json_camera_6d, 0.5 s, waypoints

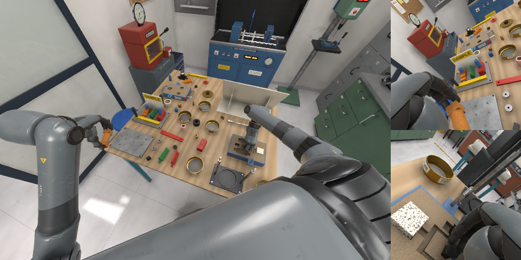R 323 99 815, -8 57 82, -33 76 -56, 21, tips 17 28 123, 25 66 125, 6 66 124, -13 40 66. L -351 24 502, 0 59 81, 9 80 -59, 68, tips 17 -2 124, 27 -87 125, 6 -86 124, -14 -43 56. Base. Head -20 54. Camera 1627, 0 -59 -80
{"right": {"position": [0.323, 0.099, 0.815], "rotation": [0.941, 0.313, -0.130, -0.330, 0.761, -0.558], "gripper": 0.021, "thumb": [0.017, 0.028, 0.123], "index": [0.025, 0.066, 0.125], "middle": [0.006, 0.066, 0.124], "ring": [-0.013, 0.040, 0.066]}, "left": {"position": [-0.351, 0.024, 0.502], "rotation": [0.996, -0.071, 0.053, 0.089, 0.804, -0.588], "gripper": 0.068, "thumb": [0.017, -0.002, 0.124], "index": [0.027, -0.087, 0.125], "middle": [0.006, -0.086, 0.124], "ring": [-0.014, -0.043, 0.056]}, "base": [0.000, 0.000, 0.000], "head": [-0.343, 0.934]}

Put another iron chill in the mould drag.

{"right": {"position": [0.315, 0.084, 0.793], "rotation": [0.932, 0.333, -0.145, -0.355, 0.754, -0.553], "gripper": 0.028, "thumb": [0.017, 0.023, 0.123], "index": [0.025, 0.071, 0.125], "middle": [0.006, 0.071, 0.124], "ring": [-0.013, 0.040, 0.066]}, "left": {"position": [-0.351, 0.024, 0.502], "rotation": [0.996, -0.071, 0.053, 0.089, 0.804, -0.588], "gripper": 0.053, "thumb": [0.017, -0.013, 0.124], "index": [0.029, -0.083, 0.125], "middle": [0.005, -0.080, 0.124], "ring": [-0.013, -0.043, 0.056]}, "base": [0.000, 0.000, 0.000], "head": [-0.344, 0.935]}
